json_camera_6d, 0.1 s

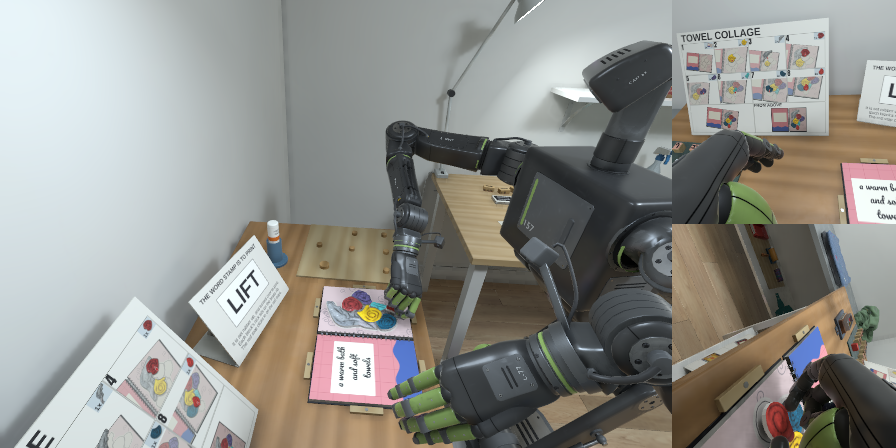R 133 204 798, -44 82 37, 26 50 -82, 14, tips 17 26 106, 17 65 107, 7 44 67, -10 42 59, -21 41 54. L 130 204 433, -20 52 83, 93 -17 33, 96, tips 15 12 123, 21 -106 124, 4 -106 125, -13 -107 122, -28 -104 102. Base. Camera 1454, 3 -85 -52
{"right": {"position": [0.133, 0.204, 0.798], "rotation": [0.862, 0.268, 0.431, 0.255, 0.504, -0.825], "gripper": 0.014, "thumb": [0.017, 0.026, 0.106], "index": [0.017, 0.065, 0.107], "middle": [0.007, 0.044, 0.067], "ring": [-0.010, 0.042, 0.059], "little": [-0.021, 0.041, 0.054]}, "left": {"position": [0.130, 0.204, 0.433], "rotation": [-0.310, -0.837, 0.451, 0.930, -0.169, 0.327], "gripper": 0.096, "thumb": [0.015, 0.012, 0.123], "index": [0.021, -0.106, 0.124], "middle": [0.004, -0.106, 0.125], "ring": [-0.013, -0.107, 0.122], "little": [-0.028, -0.104, 0.102]}, "base": [0.000, 0.000, 0.000]}

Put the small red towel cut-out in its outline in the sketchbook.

{"right": {"position": [0.133, 0.207, 0.800], "rotation": [0.906, 0.235, 0.353, 0.204, 0.488, -0.849], "gripper": 0.012, "thumb": [0.017, 0.027, 0.106], "index": [0.018, 0.063, 0.106], "middle": [0.007, 0.044, 0.067], "ring": [-0.010, 0.042, 0.059], "little": [-0.021, 0.041, 0.053]}, "left": {"position": [0.130, 0.204, 0.433], "rotation": [-0.310, -0.837, 0.451, 0.930, -0.169, 0.327], "gripper": 0.096, "thumb": [0.015, 0.012, 0.123], "index": [0.021, -0.106, 0.124], "middle": [0.004, -0.106, 0.125], "ring": [-0.013, -0.107, 0.122], "little": [-0.028, -0.104, 0.102]}, "base": [0.000, 0.000, 0.000]}
